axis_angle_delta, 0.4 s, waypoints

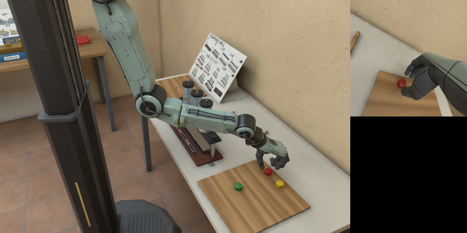R 639 -73 61, 5 1 -100, 100 4 5, 38, tips 20 28 148, 31 85 150, 8 85 149, -13 48 80. Base. Camera 232 -888 898, 3 82 -58, 100 -5 -2

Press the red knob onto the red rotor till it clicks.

position: 0.0 0.1 -0.4; rotation: -0.63 -0.74 0.22 0.2; gripper: 3.8; thumb: 0.0 -0.1 0.0; index: 0.0 0.0 0.0; middle: 0.0 0.0 0.1; ring: 0.0 -0.1 0.0
base: 0.0 0.0 0.0
